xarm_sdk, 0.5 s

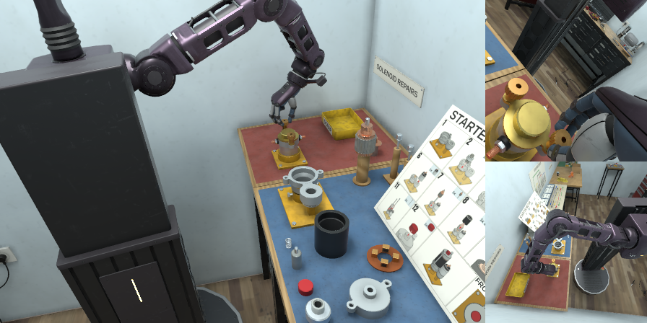R 155 -513 116, 0 -1 -100, -8 100 -1, 16, tips 14 25 104, 21 52 105, 5 54 105, -8 34 50, -18 34 46. Base. Camera -776 -179 645, 81 -16 -56, -27 -96 -11
arm.set_servo_cartesian([154.6, -512.7, 115.6, -179.7, 0.2, -175.4])
arm.set_gripper_position(168)
arm.move_thumb(14.2, 24.5, 104.2)
arm.move_index(20.5, 51.9, 104.5)
arm.move_middle(4.7, 54.2, 104.6)
arm.move_ring(-8.1, 34.1, 50.5)
arm.move_little(-17.6, 33.7, 45.5)
base.move(0.0, 0.0, 0.0)

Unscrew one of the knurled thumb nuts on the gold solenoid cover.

arm.set_servo_cartesian([155.6, -511.5, 115.9, -179.8, 0.1, -104.4])
arm.set_gripper_position(11)
arm.move_thumb(13.8, 47.4, 95.3)
arm.move_index(18.8, 43.8, 101.8)
arm.move_middle(4.6, 45.2, 100.7)
arm.move_ring(-8.1, 34.6, 48.1)
arm.move_little(-17.5, 34.3, 43.5)
base.move(0.0, 0.1, 0.0)
